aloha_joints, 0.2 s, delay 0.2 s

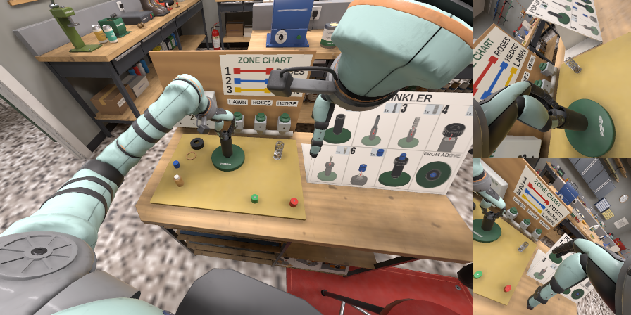R joints 130 51 -81 120 -124 103 -113, 405 -15 322, 0 0 -100, 100 0 0, 81, tips 13 -10 103, 18 89 104, 3 90 105. L joints 45 51 -17 111 90 -101 38, 528 225 143, 3 6 -100, -82 58 1, 13, tips 13 -26 104, 18 -49 104, 4 -54 105. Torso joints 228. Camera 146 30 528, 59 25 -76, 34 -94 -5
[0.780, 0.890, -0.290, 1.932, 1.572, -1.765, 0.659, 0.16, 0.013, -0.026, 0.104, 0.018, -0.049, 0.104, 0.004, -0.054, 0.105, 2.266, 0.882, -1.415, 2.101, -2.157, 1.798, -1.978, 1.00, 0.013, -0.010, 0.103, 0.018, 0.089, 0.104, 0.003, 0.090, 0.105, 0.228]

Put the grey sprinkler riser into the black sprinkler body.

[0.805, 0.904, -0.293, 1.930, 1.600, -1.779, 0.676, 0.21, 0.013, -0.023, 0.104, 0.018, -0.051, 0.104, 0.004, -0.055, 0.105, 2.266, 0.882, -1.415, 2.101, -2.157, 1.798, -1.978, 1.00, 0.013, -0.010, 0.103, 0.018, 0.089, 0.104, 0.003, 0.090, 0.105, 0.228]
